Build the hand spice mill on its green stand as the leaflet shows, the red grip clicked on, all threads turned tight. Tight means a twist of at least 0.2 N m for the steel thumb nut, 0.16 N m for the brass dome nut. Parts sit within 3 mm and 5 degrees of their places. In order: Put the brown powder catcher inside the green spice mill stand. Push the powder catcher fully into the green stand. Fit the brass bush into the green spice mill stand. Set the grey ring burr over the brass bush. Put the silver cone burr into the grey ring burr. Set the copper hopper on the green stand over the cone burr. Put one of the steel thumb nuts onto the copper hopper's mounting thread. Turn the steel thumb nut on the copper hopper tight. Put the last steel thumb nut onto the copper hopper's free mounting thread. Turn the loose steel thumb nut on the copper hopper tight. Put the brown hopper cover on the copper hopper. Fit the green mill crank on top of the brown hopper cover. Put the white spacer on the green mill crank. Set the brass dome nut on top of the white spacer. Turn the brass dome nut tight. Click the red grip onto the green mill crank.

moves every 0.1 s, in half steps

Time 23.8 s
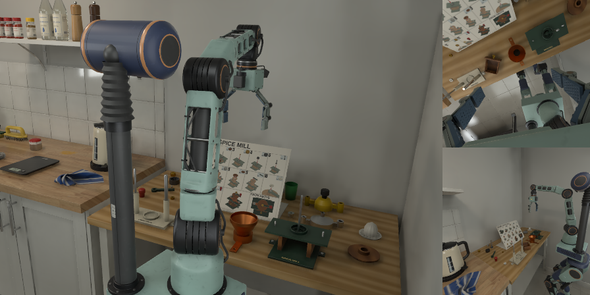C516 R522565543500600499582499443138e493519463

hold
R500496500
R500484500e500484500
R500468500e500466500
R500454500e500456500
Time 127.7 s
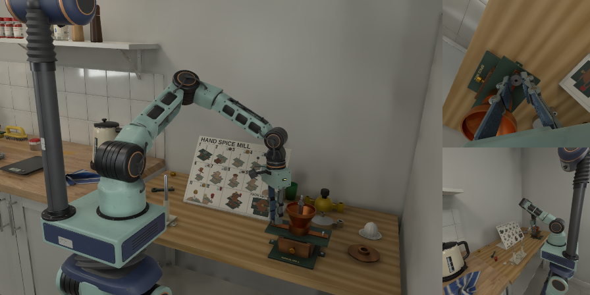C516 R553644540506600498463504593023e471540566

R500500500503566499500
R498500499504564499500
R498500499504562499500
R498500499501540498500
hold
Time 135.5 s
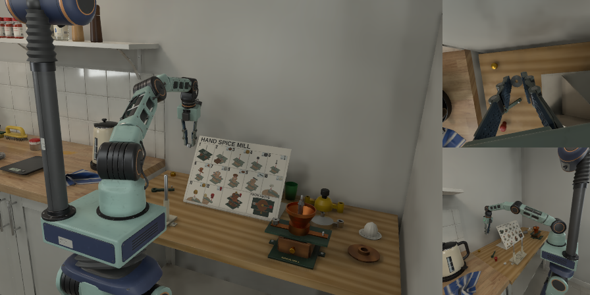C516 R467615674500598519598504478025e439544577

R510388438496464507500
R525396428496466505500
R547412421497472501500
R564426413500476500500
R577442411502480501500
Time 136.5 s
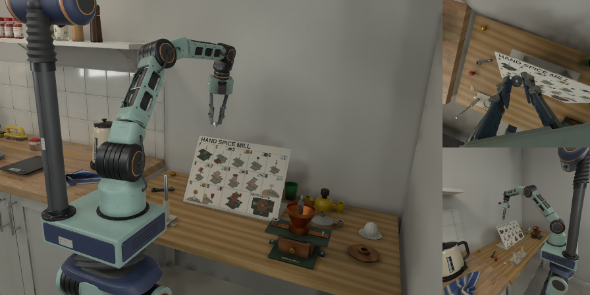C516 R501580630491598518598505520025e452512549

R604496418501496498500
R604502418503496499500
R602506418503496499500
R601510415503496499500
R597518416503496499500
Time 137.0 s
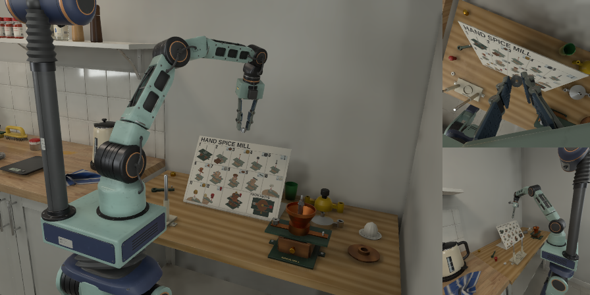C516 R529581607491597520597504524025e464511541

R595522413501496498500e543512484
R592526412501498498500
R587530413503498499500
R587536406503496497500
R583540407503496497500
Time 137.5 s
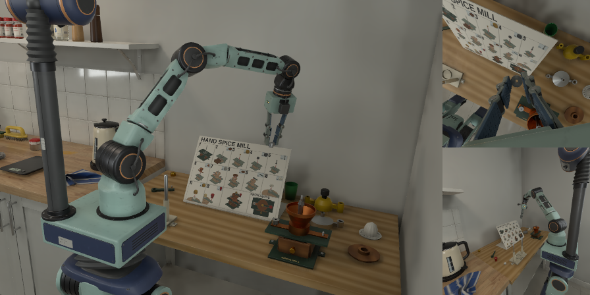C516 R554589582491597522596503528025e478515535

R575544406503496499500
R573548404503496499500
R569552403504496499500
R566554400e556536470
R562558400503498499500e555540467
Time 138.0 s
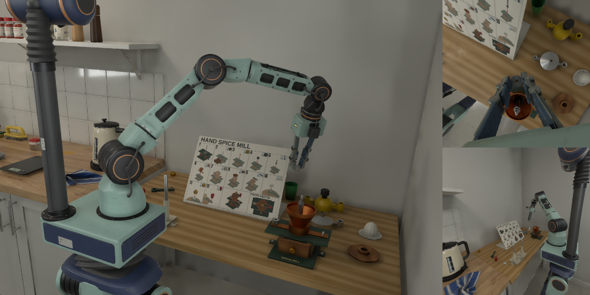C516 R573602555490596525595502531025e494523526

R557562403503496499500e555542461
R556566400504494499500e559550454
R552568403504496499500
R544568416503498499500
R536568428503498499500
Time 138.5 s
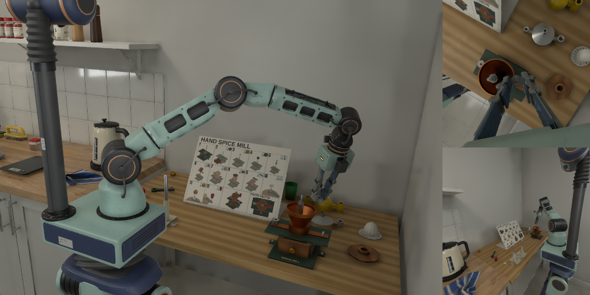C516 R587620529488595528594501535025e509537514

R523570455
R511570478
R503556497
R500544500
R498524499
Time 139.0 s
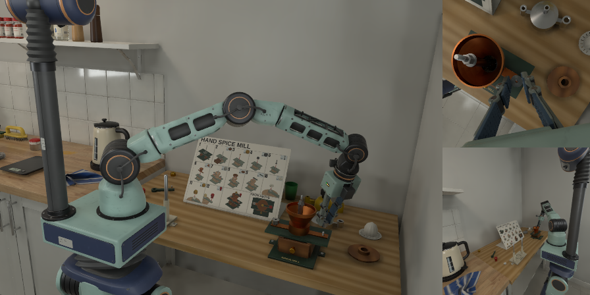C516 R590637523488595529593501536025e514546510

hold
hold
R500498500500498500500
hold
R501502498500500500500
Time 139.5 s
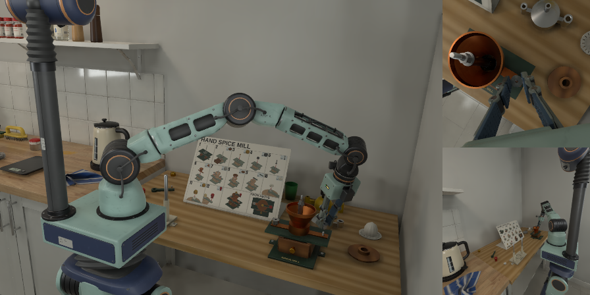C516 R590638523488595529593500537025e515547510

R499506496
R499508496498502499500
R501508498
R500510500
R500512500
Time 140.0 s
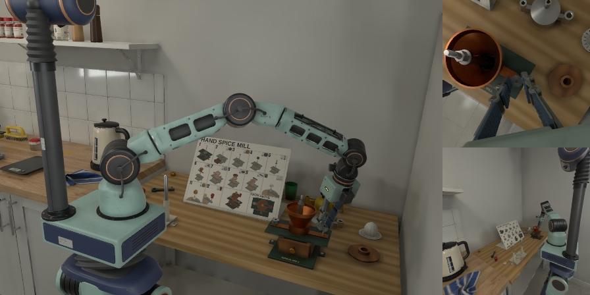C516 R590640522489595528593500536025e515547510

R500514500
R500512500
R501512498
hold
hold
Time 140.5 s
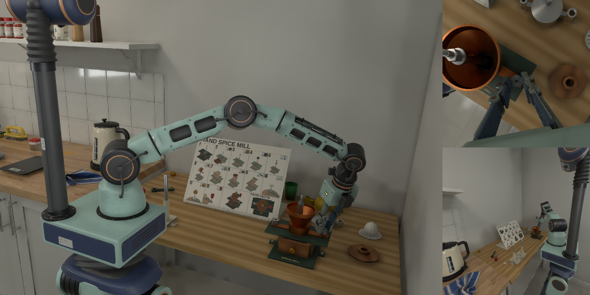C516 R590643523489595528593501536025e515548510

R501498498
hold
R501498498501500498510
R501498498501500498508
R500498500500500500500
hold
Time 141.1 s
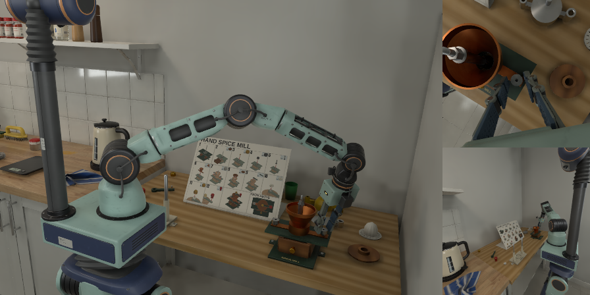C516 R590643522489595529593500536035e515548510

R499496502499492497500
R500486500497480495500
R499484502493458489500e494496517
R499494502489430482500e491494527
R501500504487414481500
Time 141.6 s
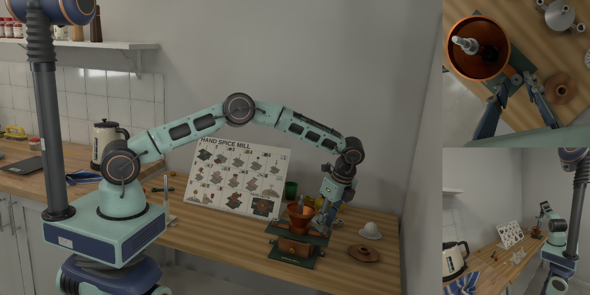C516 R590641522489597520577495564033e514547513

R501502504486410485500
R499502502489426490500
R499502502492444493500
R500500500495466496500
R500500500
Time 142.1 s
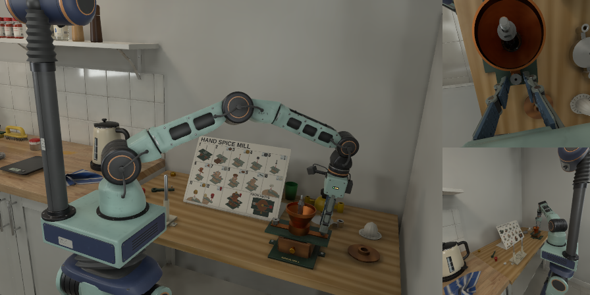C516 R590641523490599505525498597033e513547517

R500500500500498500500
hold
hold
R501512498497500495500
R501520498496500492467
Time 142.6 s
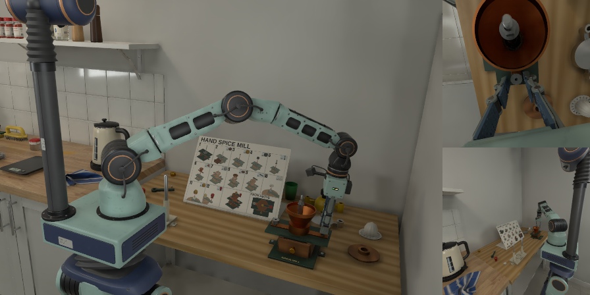C516 R590643523492600503524499597033e512546518

R500514500
hold
hold
R500500500500508500500
R500502500497550501500
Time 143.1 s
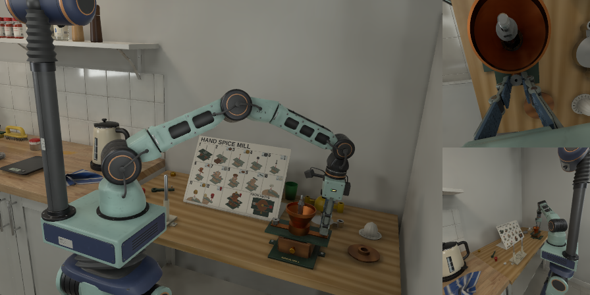C516 R590643523493600503526499597024e512545519

R500502500495592503500
R500502500492610504500e500512527
R500502500492612506500
R501500498492616506500
R501500498492614506500
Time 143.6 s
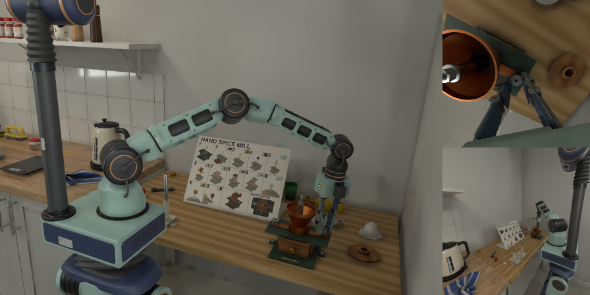C516 R590644523494600504595504531024e511546524

R501502498492614506500
R500502500492614506500e499518523
R500502500492616506500
R500502500492616506500
R500502500494612504500
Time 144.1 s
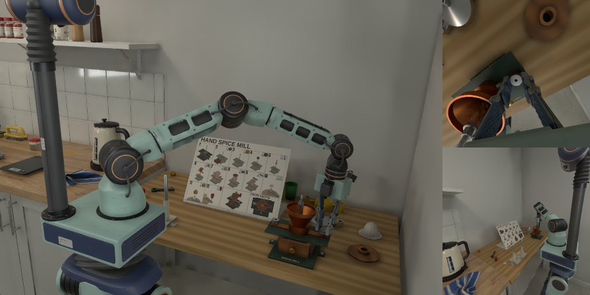C516 R590644523494600503563506423023e510550529

R500502500494614504500e498516518
R500502500492616506500
R500502500492612506500
R500502500492614504500
R501502498492616504500
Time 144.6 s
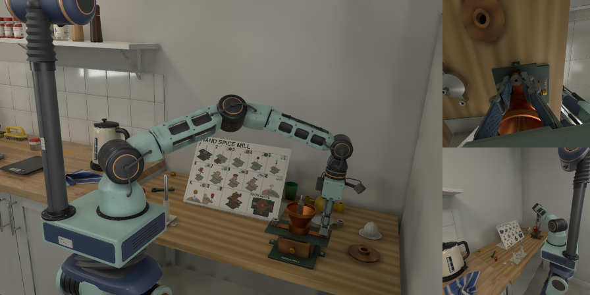C516 R590644523494600504461501408023e510553533

R501502498492616504500e499518516
R501502498492616506500
R500502500490614505500
R500502500490614505500
R501500498492616506500e499518510
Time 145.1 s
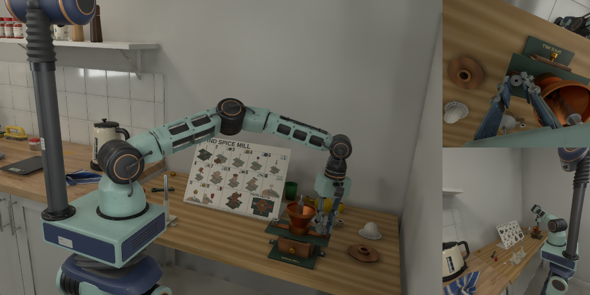C516 R590644523494600503400495493023e509557536

R501500498492616506500
R501502498492614506500
R500502500492616504500e501518509
R498502499494614504500
R498502499492616506500
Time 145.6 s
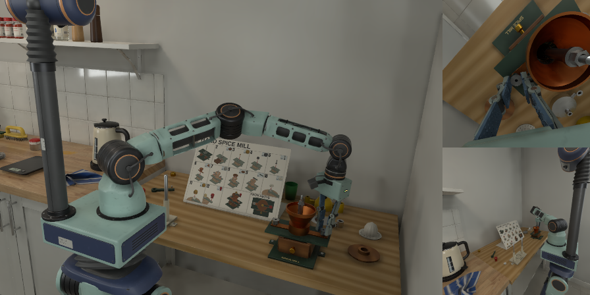C516 R590644523494600503447494585023e509561539

R500502500492616506500
R498502499494608504500e502516507
R498502499497566503500
R498500499497522501500
hold
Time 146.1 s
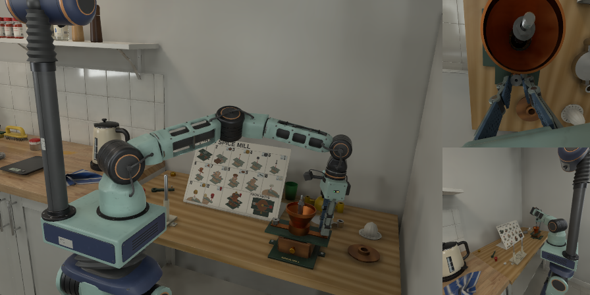C516 R590644523494600503507497600023e509563540

hold
R498500499499500502510
hold
hold
R502500501
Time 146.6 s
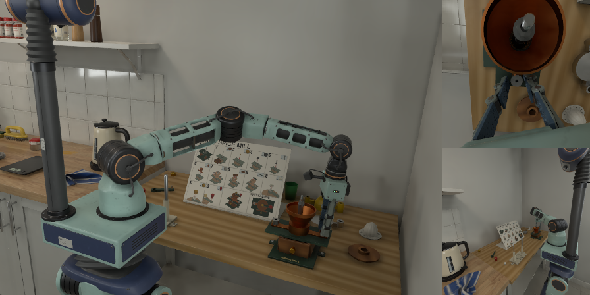C516 R590644523493600503507497600033e509564540

R502498501
R502488501501500503500
R502478501503492505500
R503484499506454502500
R500494500509412497500
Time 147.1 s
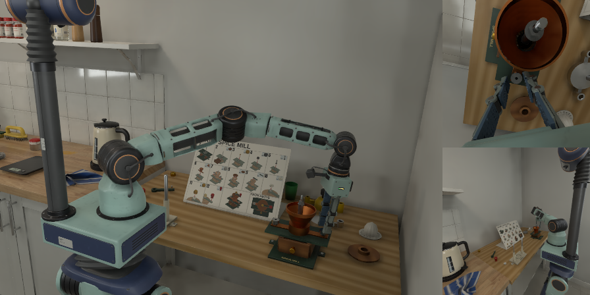C516 R591641523491599504483494598033e511563537

R499500502510392495500e501492496
R500500500510390495500
R500502500510390495500
R500500500510390495500
R500498500510392495500e502494494
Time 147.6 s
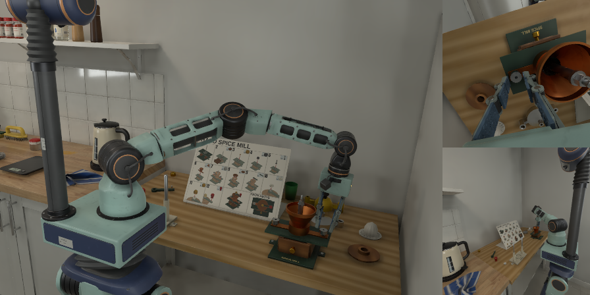C516 R591641524491599505406490534033e511559535

R497500497510390495500
R494500487508388494500
R496500486510390495500
R501500503512388495500e501492492
R501502504510390495500
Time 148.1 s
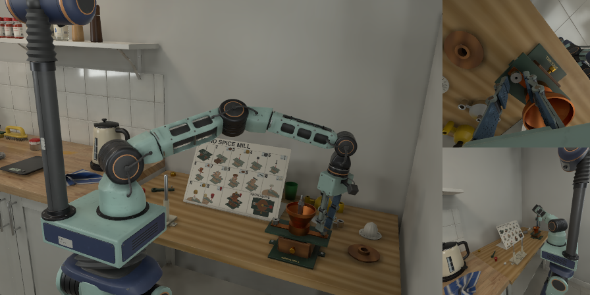C516 R591641523491599504425496434033e511557533

R501500498510390495500
R501500498510390495500
R500500500510388495500
R497500501510390495500e501490492
R500498500510388495500
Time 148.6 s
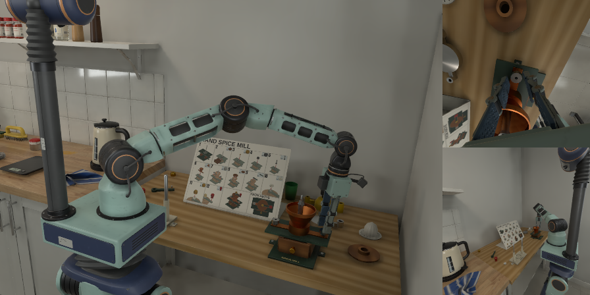C516 R590641523491599504509505401033e511554530

R500500500510390495500
R500500500510388495500
R500500500510390495500e501494490
R500500500510390495500
R499502502510390495500
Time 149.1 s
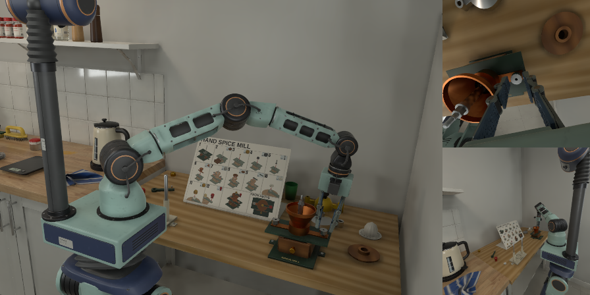C516 R591641524491599505595510470032e512551526

R497502497510392495500
R494502485510390495500
R497498495513388494500e499486489
R499500502510396495500
R499502504505434497500
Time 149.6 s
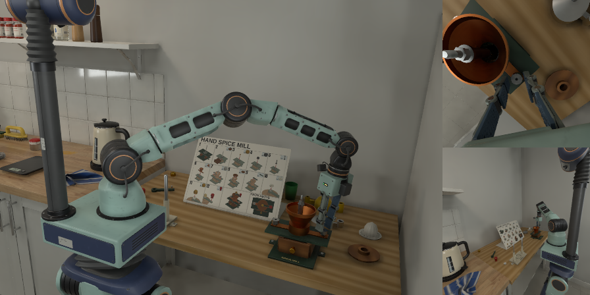C516 R590641523490599505581505558033e512549522

R501500498501478498500
hold
hold
R500510500499502496500
R500520500498502493467
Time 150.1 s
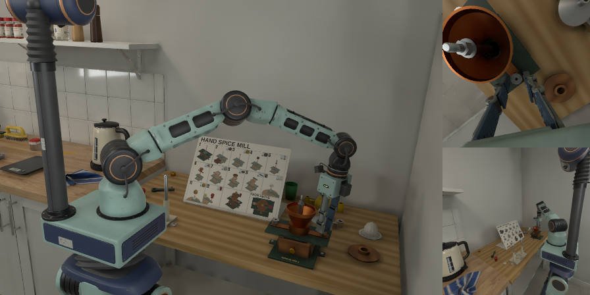C516 R590642523492600504575504566033e512548523

R497516501
R499506502
hold
hold
hold
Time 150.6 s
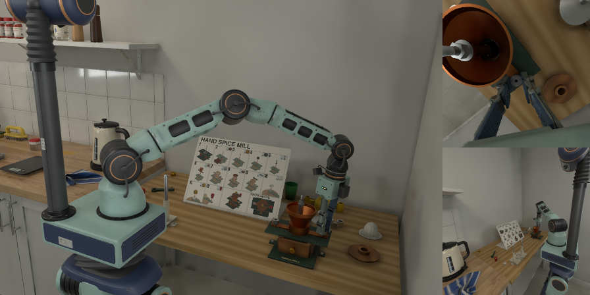C516 R590644523494600503576503565023e511547524

R500500500498508499500
R500500500497546501500
R500500500494588504500
R500500500492608506500
R500500500492610506500e499518523
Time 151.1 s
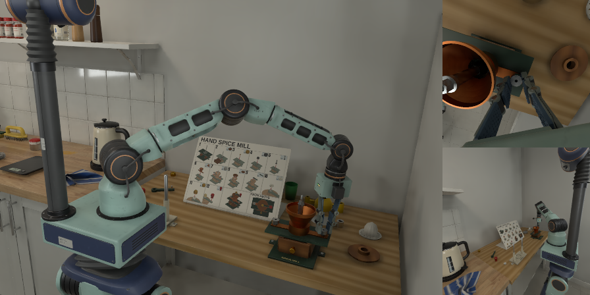C516 R590644523494600504600505505023e511548526

R500500500492612506500
R500500500492610506500
R500500500494610506500
R498500499494612506500
R498500499494612506500e498518518
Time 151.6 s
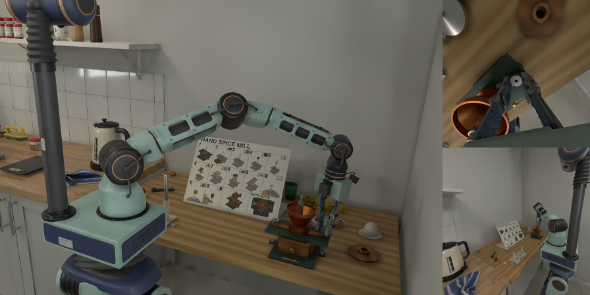C516 R590644523494600503553506416023e510551530

R498500499494610504500
R498500499492612504500
R498500499492610506500
R498500499494610506500
R498500499492612504500e499518516
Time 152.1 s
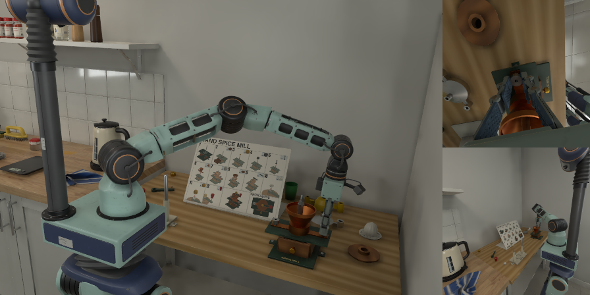C516 R590644523494600504463501407023e510555534

R499500502492612504500
R499500502492610506500
R499500502492610506500
R499500502492610506500e499518510
R499500502492610504500
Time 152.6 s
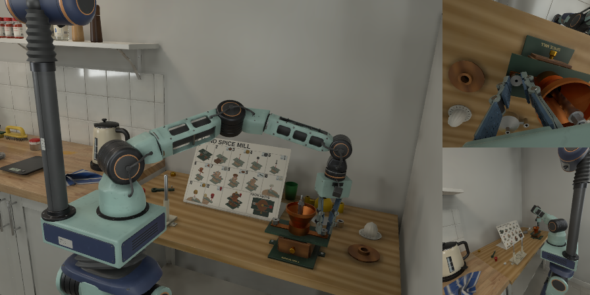C516 R590644523494600503400494498023e509559537

R499500502494610504500
R501500503494612504500
R501500503494612506500e503522505
R501500503494612506500
R502500501494610504500
